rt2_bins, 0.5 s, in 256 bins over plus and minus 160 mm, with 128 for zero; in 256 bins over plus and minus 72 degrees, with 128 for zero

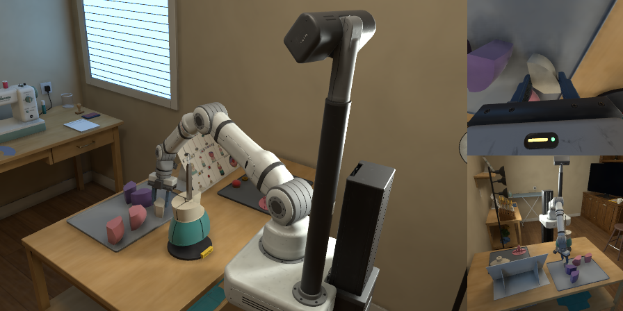R 701 -164 59, 3 18 -98, -97 -24 -7, 49. Base. Camera -305 964 977, 46 -78 -42, -86 -52 4

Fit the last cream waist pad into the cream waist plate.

0 126 128 148 128 128 128 158 128 128 128
